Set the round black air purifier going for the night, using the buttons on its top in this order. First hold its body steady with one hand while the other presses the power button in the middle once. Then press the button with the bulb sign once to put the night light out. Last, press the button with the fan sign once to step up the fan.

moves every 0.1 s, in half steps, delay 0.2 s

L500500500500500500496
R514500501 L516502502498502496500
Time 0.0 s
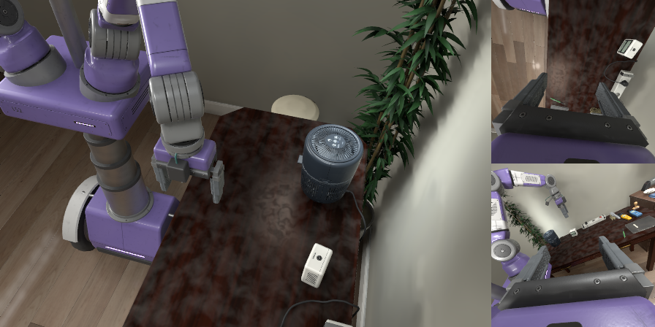C550 R339624379595519476472527408094e300567450 L477651360500600500597500474094e456565426

R538500502498498502500 L542504504493504489490
R566498502496496504500 L571506509488506483500
R586498502496494504500 L595508511486508479484
R596500503496494504500 L606508510484510474500
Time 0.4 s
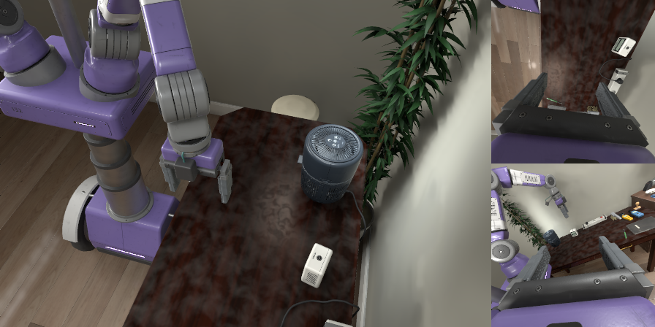C550 R344624379595519477473526407094e301567450 L483652360505600496596494472087e457564427

R598500501496496504500 L608508510483512472493
R596500501496496504500 L607506514483510472500
R598500503496494504500 L607502520485510472493
R598498503496494504500 L604498526489510471500
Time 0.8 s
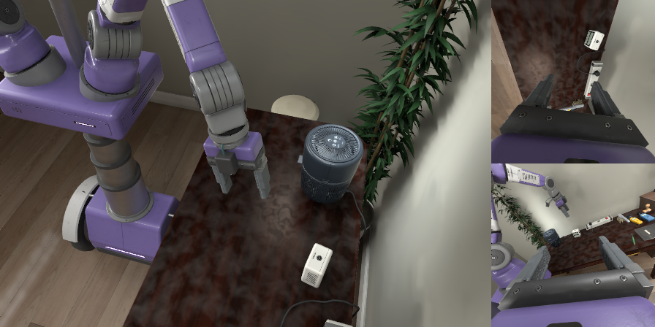C550 R366624380596521480476522406094e306564449 L506654362523596483590472467071e459564430

R598498503496496504500 L601494534491510469493
R596500503496496504500 L601492540491510467500
R596500503496494504500 L598490542491508467493
R598498503496494504500 L596488543493508467500
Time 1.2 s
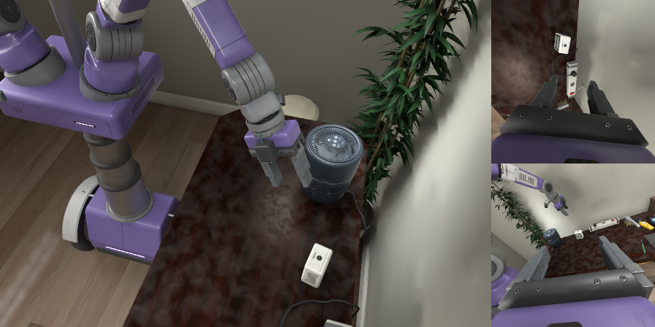C550 R388624380596523484479518404094e312563446 L529653368542586472579450464057e462564433

R598498503496496504500 L592490549497510470491
R596498505496496504500 L587490559499510470500
R595500511496494504495 L584488568501510470492
R595500519496496504500 L577488572503510470500
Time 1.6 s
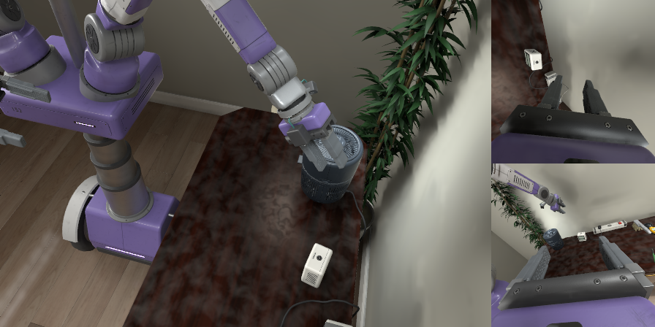C550 R409623380596526487483515403094e320564440 L550651378559573465562432461041e465566435

R594500525496496504491 L575490574503510470491
R594498529496496504500 L567496577504512474500
R594498529496496504488e555502491 L560502582506512476492
R591498531496496504500 L554506588508512479500
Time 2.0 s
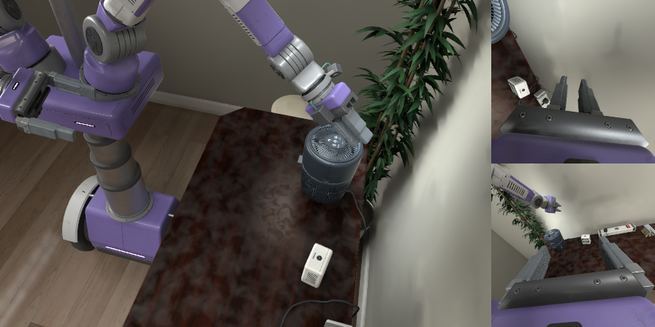C550 R431623384595528490487511402087e330565435 L567649394571559461541421455024e469568436

R591500531496496504496 L548510591510514481493
R592500529496494504500 L537516592509514485500
R594500529496494504497 L529520593507514489500
R594498529496496502500 L519524592505516492500
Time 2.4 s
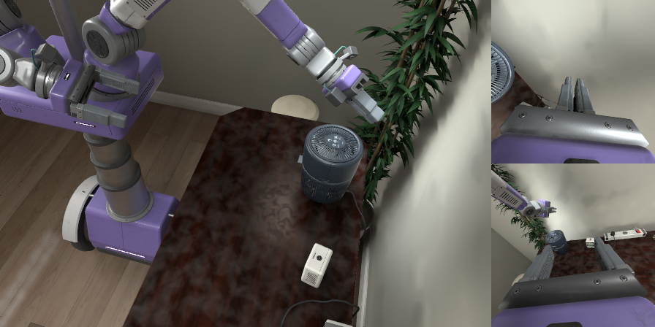C550 R451623391595531493490508401078e342566433 L579651413575551457524419447008e476573439

R594498529496496502496 L511528595504516496492
R591498531496496504500 L503530595502516498500
R591498531496496504497 L495530594500518498500
R592498529496496504500 L487530593498518500500e535540552
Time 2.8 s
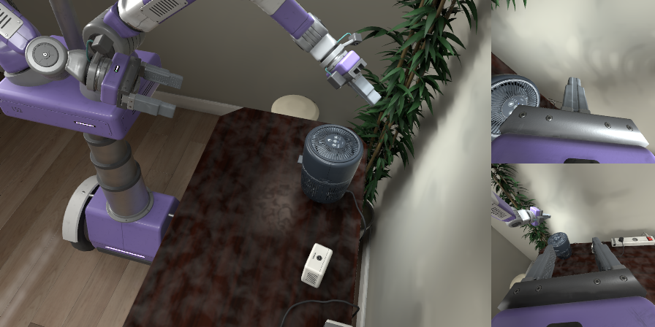C550 R472623397594533496494505400071e356570431 L583656434571549450513420441000e485580444

R592500529496496504500 L479528590494518503500
R582500526496496502500 L476524580492516503500
R564498520496496502500 L480518564494512503500
R539498510 L488512539496508502500
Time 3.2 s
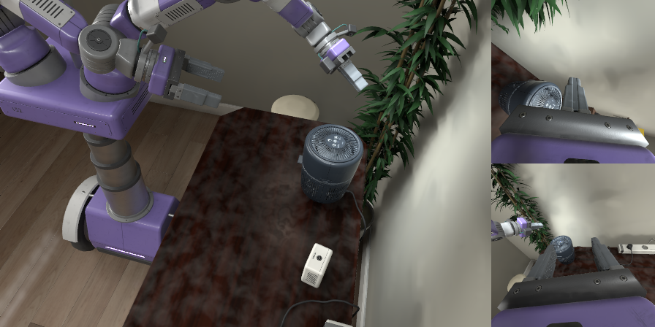C550 R493623403593535498497501400068e373575434 L580663454563548439507418442000e492589454

R516498504500500500497 L495504514
L498500500
hold
hold
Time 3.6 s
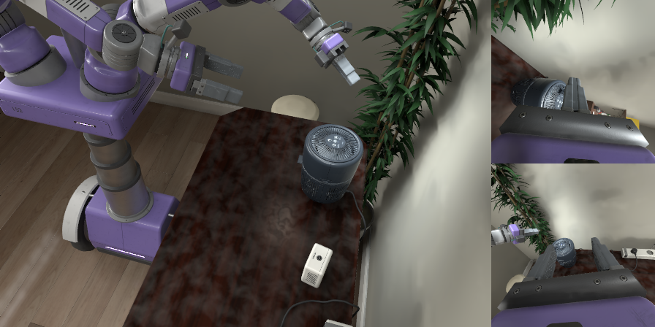C550 R500623405593536499498500400068e381578437 L578665461560547435504417444000e496594460

L502500500
hold
hold
hold
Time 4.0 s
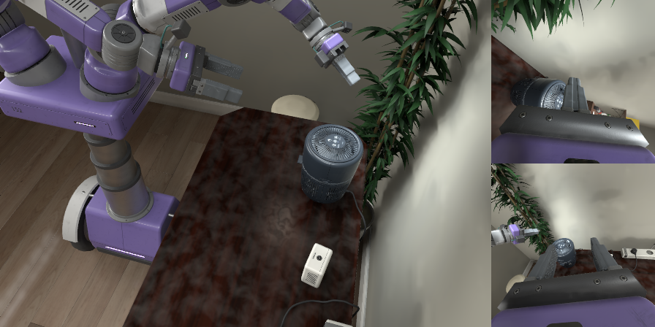C550 R500623405593536499498500400065e381578437 L578665461560547435504417444000e496594460

hold
R500502500
R500508500 L500506500
R500516500e502514502 L500516500e500516500
R500528500e501528506 L500528500e498528500
R500538502e500538504 L500538500e498538500
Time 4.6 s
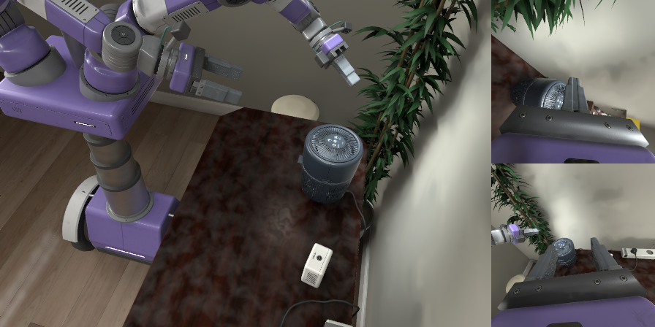C550 R500624405593536498498500400065e381578437 L578666461560547435504417444000e496594460

R500544500e498542498 L500544500e500542500
R500552500e499546494 L500552500e504548500
R500548500e500544496 L500548500e502544500
R500542500e500540500 L500542500e500540500
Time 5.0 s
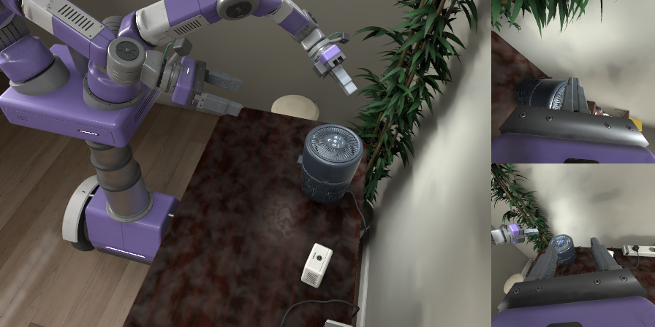C550 R500633405593536498498500400065e381586437 L578675461560547435505417444000e496602460

R500538500e500540500 L500538502e500538500
R500540500e500540498 L500540500e500540500
R500540500e500538500 L500538500e500538500
R500538500e500538502 L500536500e498536500
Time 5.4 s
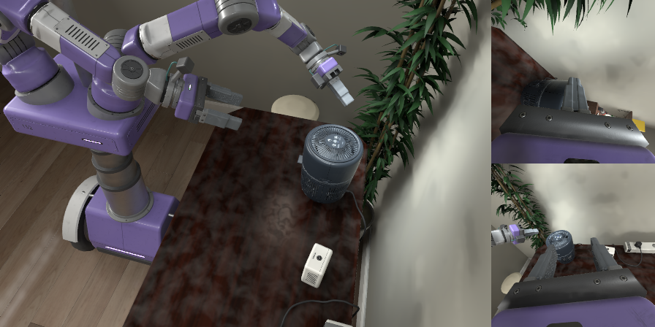C550 R500643405593536499498500400065e381595436 L578685461560547435504417444000e496612461

R500538500e500540502 L500538500e498538500
R500540500e500542500 L500542500e500542498
R500542500e500542498 L500542500e500542498
R500540500e500540500 L500538500e498538500
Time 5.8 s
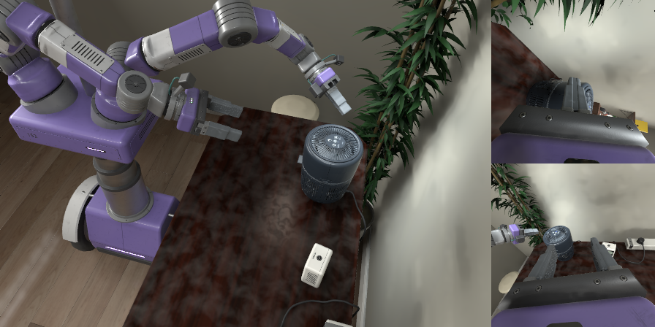C550 R500651405593536498498500400065e381604436 L578693461560547435504417444000e496620461

R500538500e500538502 L500538500e498538500
R500540500e500540500 L500542500e500540500
R500540500e500540500 L500540500e500540500
R500540500e500540502 L500538500e498538500
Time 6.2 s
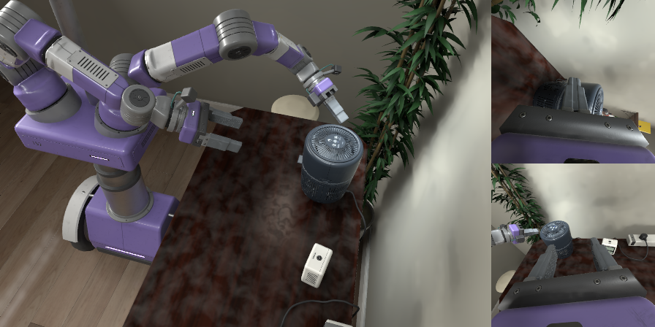C550 R500660405593536498498500400065e381613436 L578702461560547435504417444000e496629461

R500540502e500540500 L500540500e500540500
R500540500e500540500 L500540500e500540500
R500536498e500538502 L500536500e498538498
R500528500e499534506 L500528500e496532498
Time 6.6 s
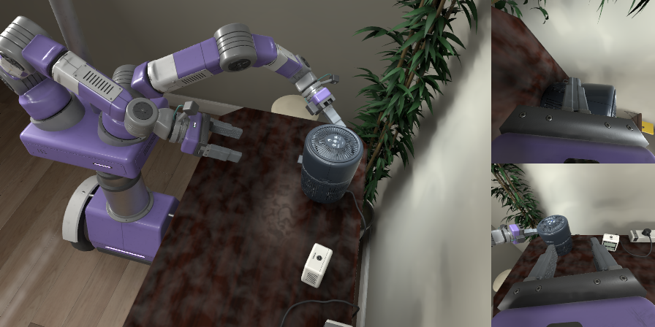C550 R500668405593536499498500400065e381622436 L578710461560547435504417444000e496638461

R500516500e499524506 L500518500e496522500
R500506500e500510502
hold
hold
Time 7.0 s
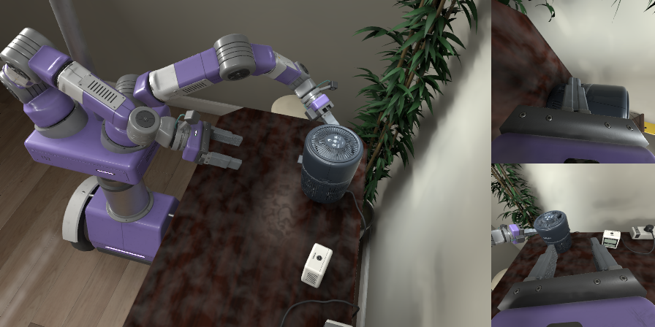C550 R500675405593536498498500400065e381630437 L578716461560547435504417444000e496645460

hold
hold
L501518490500498500500
L502536480
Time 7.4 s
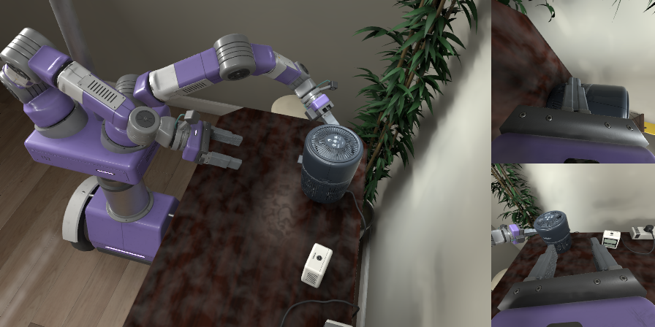C550 R500675405593536499498500400065e381630437 L578716461560547435504417444000e496645460

L503552468500498502500
L506558462500496502500
L506558462500498500500
L507550467
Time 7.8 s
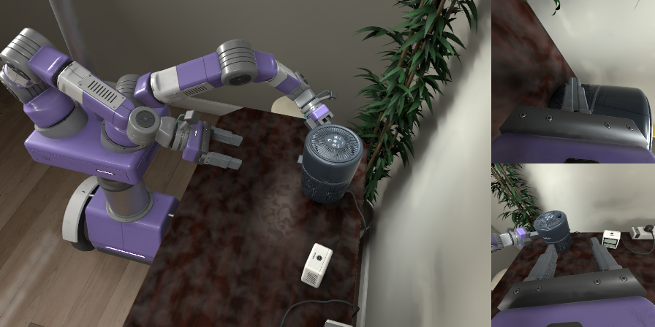C550 R500675405593536499498500400065e381630437 L578725456561547436506417445000e497648459

L507540469500502500500
L503528466500504500500
L496516461500508500500
L490508459500510500500
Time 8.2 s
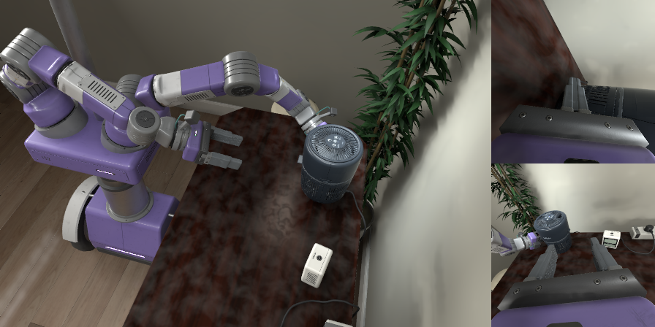C550 R500675405593536498498500400065e381630437 L580735449560547436506417445000e499655456

L481506444500514500500
L476504435500518500500
L474504439500518502500
L473504443500518502500
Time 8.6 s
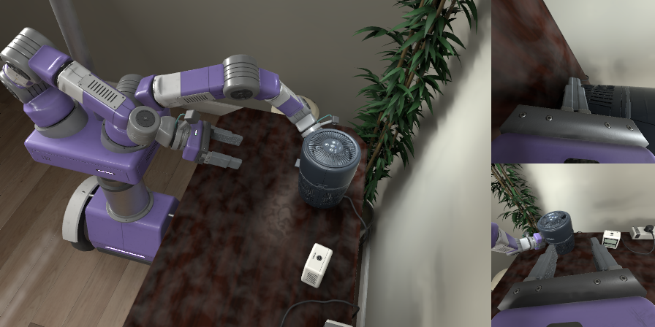C550 R500675405593536498498500400065e381630437 L577736440556547431501417444000e500656453

L469504443500518502500
L469504443500518500500
L467504443500518500500
L465504446500518502500
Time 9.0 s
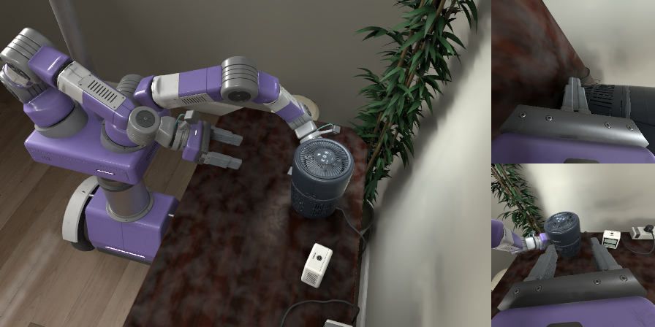C550 R500675405593536498498500400065e381630437 L572736429547547425494417444000e499655449

L463504446500520502500
L463502448500520500500
L461502448500518500500
L460502452500516502500
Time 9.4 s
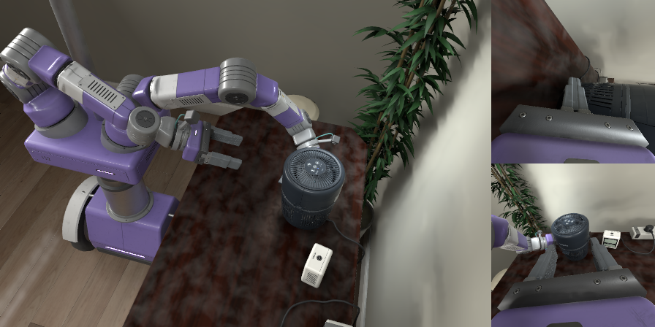C550 R500675405593536498498500400065e381630437 L565736419537547420487417446000e498653446

L466502461500514502500
L472502473500510500500
R504504500 L488496495500506500500
R510506499 L505486515
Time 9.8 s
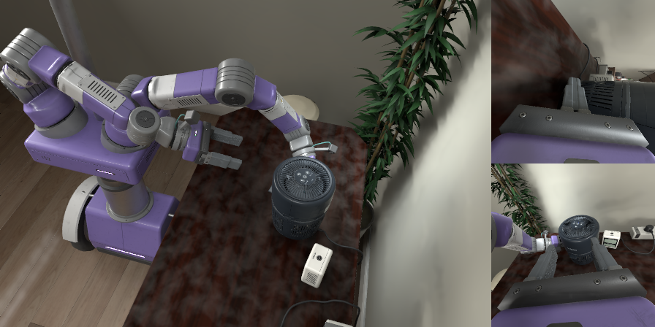C550 R500675405593536498498500400065e381630437 L559736411529547417482417447000e496652443

R516508500 L517468530502504498500
R518510500 L517452536507506493500
R518510500 L511434527511510487500
R518510498500502500500 L504422517514514481500
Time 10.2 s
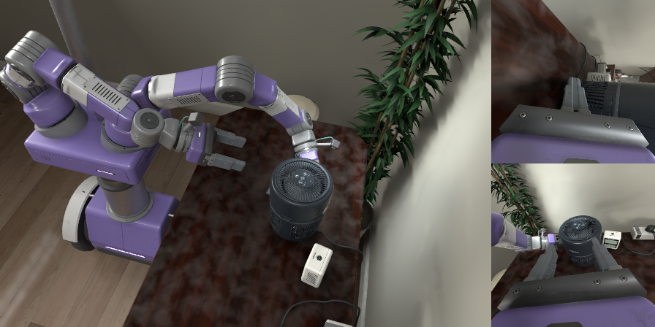C550 R503676405593536499498500400065e383631437 L560731415527548416479418447000e496650444

R518510498 L501414510516518477500
R520510500 L501410510518518476500
R520512500 L501410508518518476500
R518510498 L497412508518518478500
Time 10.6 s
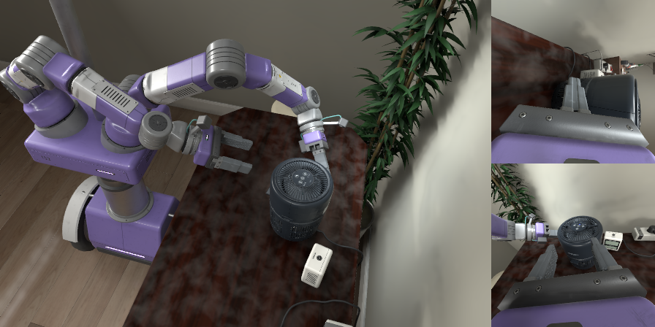C550 R507678405593536498498500400065e387634438 L561714418525553419461429441000e491640445

R518510498 L489416507516518477500
R520510500 L477424506516516477500
R520512498500502500500 L456438498514514479500
R518510498 L436452494514514483500
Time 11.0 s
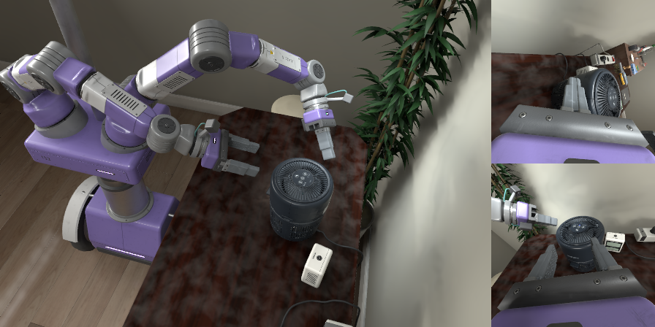C550 R511681404593536498498500400065e391638438 L559695420525559423442446440000e482628446

R518508498 L423460491513512485500
R518508498 L421464490511512485500
R516508500 L431472491509510489500
R512508501 L448480493507508491500
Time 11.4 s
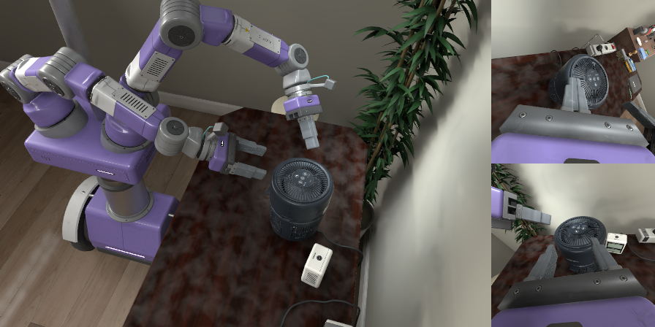C550 R515683404593536497497500400065e396643439 L545684419526563427429461441000e467614450

L472490495
R502500498
L500500500
hold
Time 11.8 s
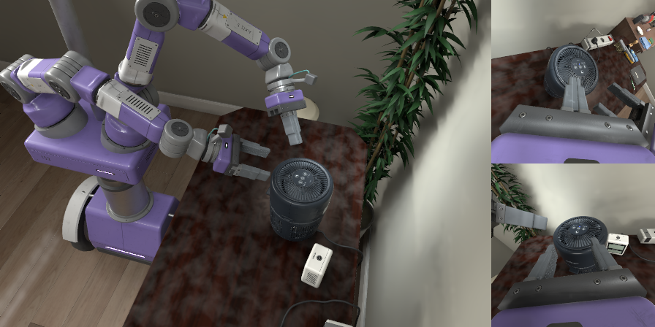C550 R517684404593536497497500400065e398646440 L536680418527564428425467443000e454607456

hold
hold
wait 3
R511506495500504500500 L504502482500504500500
R521512490 L507504467500506500500
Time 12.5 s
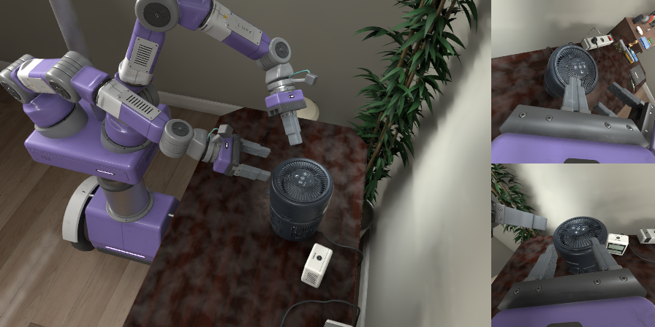C550 R517684404593536497497500400065e398646440 L536680418527564428425467443000e454607456

R527516487500504500500 L509508453500508500500
R527516487500506500500 L509508447500508500500
R521516492 L509506447500508500500
R513516495500502498500 L511506447500508500500
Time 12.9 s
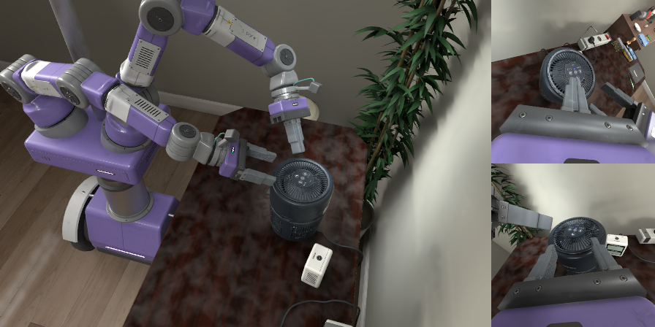C550 R522687401593536494494500400065e402652441 L537681410523564427422467447000e457608454

R504514496500502498500 L509508451500508500500
R500512498 L508512461500506500500
R500508500 L504512474
L504512484
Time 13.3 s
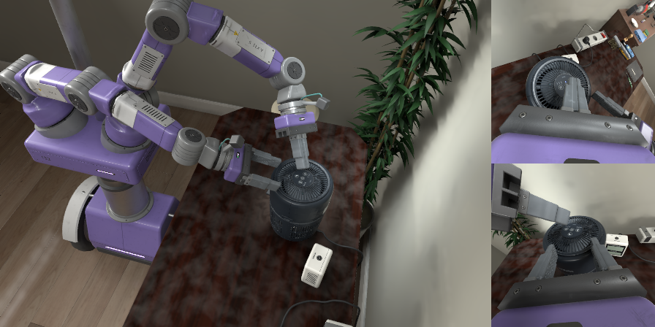C550 R524690400593535493492500400065e405658442 L539683399518564426419467452000e461611450

L503514492
L502516498
L502518502
L500518502
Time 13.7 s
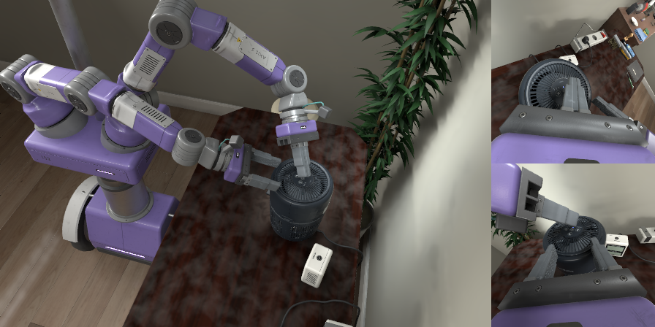C550 R524690400593535492492500400065e405658441 L539686396518564426419467452000e463613447

L500514500
L500506500
L500494500
L500484500
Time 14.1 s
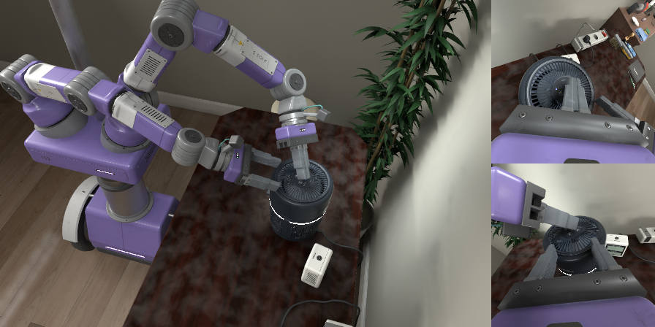C550 R524690400593535492492501400065e405658441 L539688396518564425418467452000e464613447

L500484498
hold
hold
L502500500
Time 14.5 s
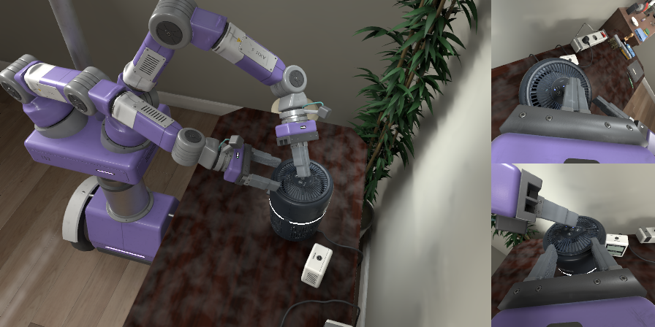C550 R524690400593535492492501400065e405658441 L539686396518564426419467452000e463613447

hold
hold
hold
hold
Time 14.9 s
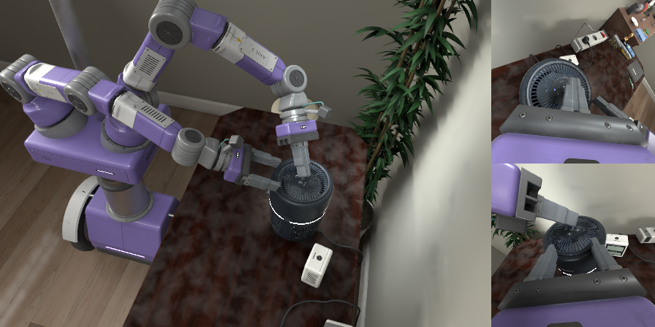C550 R524690400593535492492501400065e405658441 L539686396518564426419467452000e463613447

hold
hold
hold
hold
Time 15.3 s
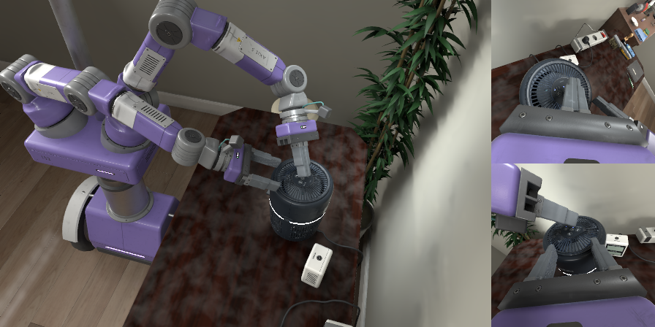C550 R524690400593535492492501400065e405658441 L539686396518564426419467452000e463613447

hold
hold
hold
hold
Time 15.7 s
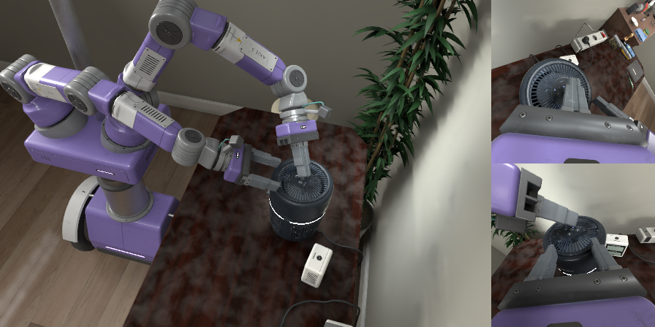C550 R524690400593535492492501400065e405658441 L539686396518564426419467452000e463613447

hold
hold
hold
hold
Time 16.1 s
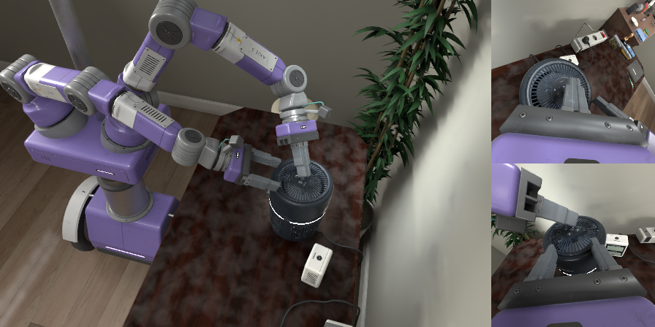C550 R524690400593535492492501400065e405658441 L539686396518564426419467452000e463613447

hold
hold
hold
hold
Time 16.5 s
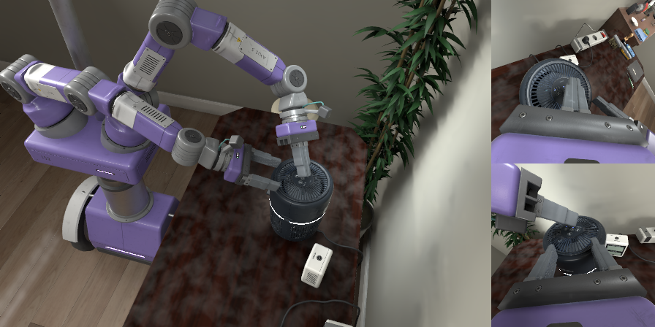C550 R524690400593535492492501400065e405658441 L539686396518564426419467452000e463613447

hold
hold
hold
hold
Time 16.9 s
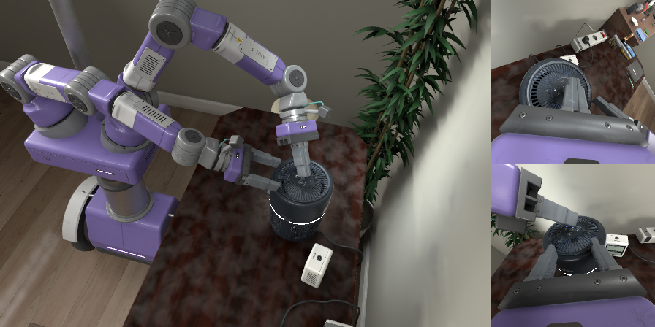C550 R524690400593535492492501400065e405658441 L539686396518564426419467452000e463613447

hold
hold
hold
hold
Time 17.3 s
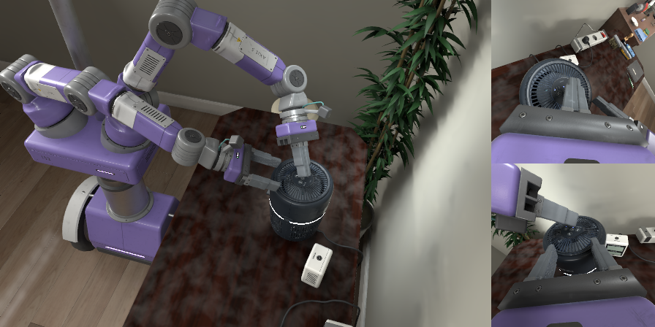C550 R524690400593535492492501400065e405658441 L539686396518564426419467452000e463613447

hold
hold
hold
hold
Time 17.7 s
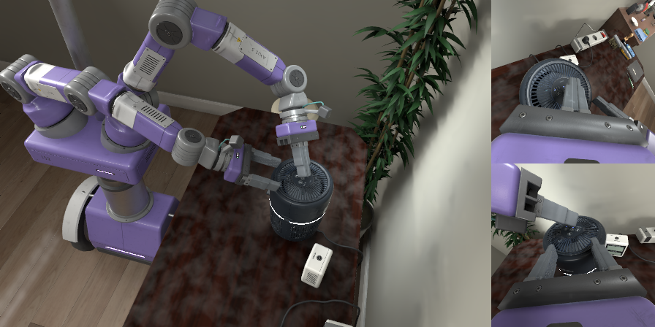C550 R524690400593535492492501400065e405658441 L539686396518564426419467452000e463613447

hold
hold
hold
hold
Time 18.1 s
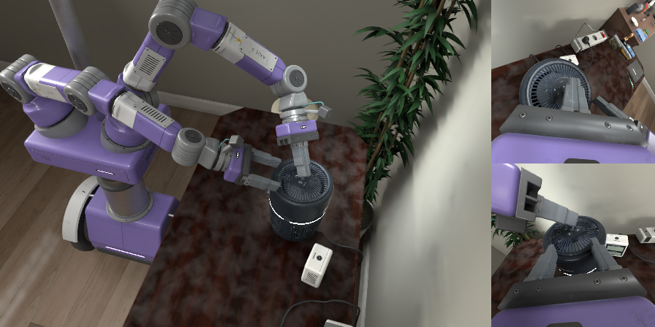C550 R524690400593535492492501400065e405658441 L539686396518564426419467452000e463613447

hold
hold
hold
hold
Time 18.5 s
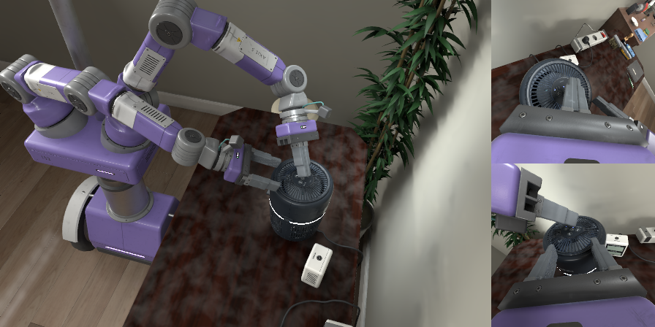C550 R524690400593535492492501400065e405658441 L539686396518564426419467452000e463613447

hold
hold
hold
hold
